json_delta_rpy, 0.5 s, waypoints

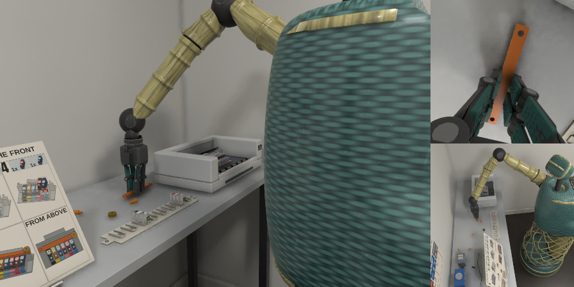R 777 -127 31, 0 1 -100, -99 -16 -1, 15. Base. Camera -109 667 409, 56 -81 -20, -82 -57 -2

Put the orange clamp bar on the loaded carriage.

{"arm": {"position": {"x": -8.4, "y": -36.0, "z": 146.4}, "rotation": {"roll": -0.1, "pitch": -0.1, "yaw": -1.6}, "grip": 0.00}}
